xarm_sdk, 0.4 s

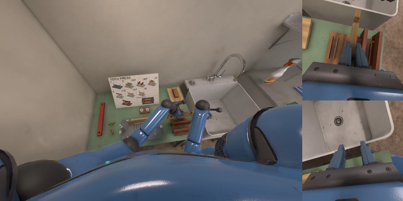R 353 -472 148, 3 -51 -86, -99 11 -10, 40. L 397 -294 146, 1 -64 -77, -100 -2 0, 13. Base. Camera 99 -11 869, 53 -7 -85, -14 -99 0
right.set_servo_cartesian([353.0, -471.8, 147.8, -173.5, -30.4, -99.7])
right.set_gripper_position(364)
left.set_servo_cartesian([396.5, -293.9, 146.5, -179.9, -39.6, -89.1])
left.set_gripper_position(120)
base.move(0.0, 0.0, 0.0)

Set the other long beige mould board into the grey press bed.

right.set_servo_cartesian([352.3, -471.4, 148.3, -173.5, -30.4, -99.7])
left.set_servo_cartesian([342.2, -233.3, 183.4, -180.2, -39.8, -87.8])
left.set_gripper_position(2)
base.move(-0.1, 0.1, 0.0)
